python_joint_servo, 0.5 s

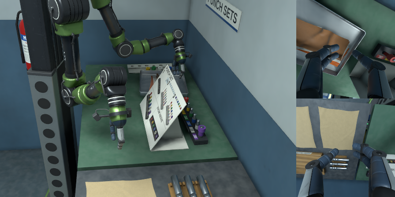R joints 44 -7 138 -15 -94 -162, 307 -478 1098, 0 0 -100, -37 93 0, 34, tips 0 -26 146, 12 25 147, -12 25 147. L joints 27 16 86 41 -99 98, 541 377 958, -1 -1 -100, 46 -89 0, 32, tips 0 25 146, 12 -24 147, -12 -24 147. Torso joints 759. Base. Camera 453 -1310 1798, -5 85 -52, 100 8 4
right.servo_j([0.766, -0.117, 2.411, -0.269, -1.637, -2.829])
right.gripper.move(0.034)
right.move_thumb(0.000, -0.026, 0.146)
right.move_index(0.012, 0.025, 0.147)
right.move_middle(-0.012, 0.025, 0.147)
left.servo_j([0.476, 0.275, 1.499, 0.712, -1.728, 1.709])
left.gripper.move(0.032)
left.move_thumb(0.000, 0.025, 0.146)
left.move_index(0.012, -0.024, 0.147)
left.move_middle(-0.012, -0.024, 0.147)
torso.move(0.759)
base.move(0.000, 0.000, 0.000)

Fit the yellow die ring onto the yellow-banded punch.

right.servo_j([0.765, -0.117, 2.410, -0.271, -1.637, -2.828])
right.move_middle(-0.012, 0.026, 0.147)
left.servo_j([0.728, 0.214, 1.563, 0.703, -1.683, 1.766])
left.move_index(0.012, -0.023, 0.147)
